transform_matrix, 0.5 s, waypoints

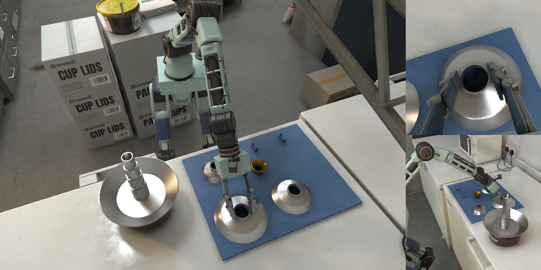R 765 118 62, 63 10 -77, 16 -99 0, 52. Base. Camera 1136 -50 870, -65 9 -75, 16 99 -2
matrix: 0.758 0.157 0.632 0.765 0.119 -0.988 0.102 0.118 0.641 -0.002 -0.768 0.062; gripper: 0.052
base: 0.000 0.000 0.000

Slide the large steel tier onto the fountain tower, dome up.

matrix: 0.768 0.049 0.638 0.748 0.035 -0.999 0.033 0.070 0.639 -0.003 -0.769 0.199; gripper: 0.037
